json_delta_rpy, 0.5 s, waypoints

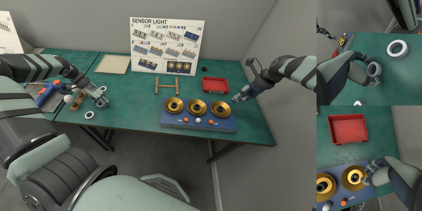R 579 -159 102, -42 55 -72, 58 -45 -68, 15, tips 12 25 104, 20 53 105, 5 53 105, -8 34 56. L 375 463 14, 1 0 -100, 0 100 0, 52, tips 12 -7 105, 20 -72 105, 5 -72 105, -8 -34 56. Base. Head 22 54. Camera 122 29 546, 54 22 -81, 37 -93 0

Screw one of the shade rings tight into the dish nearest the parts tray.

{"right": {"position": {"x": 0.1, "y": 0.1, "z": -0.1}, "rotation": {"roll": 0.1, "pitch": 0.0, "yaw": 0.0}, "thumb": {"thumb_x": 0.0, "thumb_y": -0.4, "thumb_z": -0.1}, "index": {"index_x": 0.0, "index_y": -0.1, "index_z": 0.0}, "middle": {"middle_x": 0.0, "middle_y": 0.1, "middle_z": 0.0}, "ring": {"ring_x": 0.0, "ring_y": 0.0, "ring_z": -0.4}}, "left": {"position": {"x": 0.1, "y": 0.2, "z": 0.3}, "rotation": {"roll": 0.5, "pitch": 0.0, "yaw": 0.0}, "grip": 0.45, "thumb": {"thumb_x": 0.1, "thumb_y": -8.1, "thumb_z": 0.0}, "index": {"index_x": 0.0, "index_y": 8.6, "index_z": 0.0}, "middle": {"middle_x": 0.0, "middle_y": 8.6, "middle_z": 0.1}, "ring": {"ring_x": 0.0, "ring_y": 0.2, "ring_z": 0.1}}, "base": {"forward": 0.2, "left": 0.6, "turn_left": 0.0}}
